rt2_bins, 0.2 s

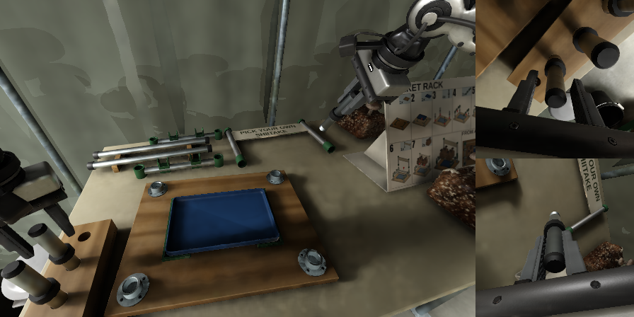R 498 -367 251, 52 0 -85, 85 -11 52, 21. L 373 241 126, 0 0 -100, -51 86 0, 44. Base. Camera 125 -20 426, 78 -18 -60, -23 -97 0

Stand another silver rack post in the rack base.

0 128 128 128 128 128 128 255 128 128 124 128 128 128 153 128 128 128
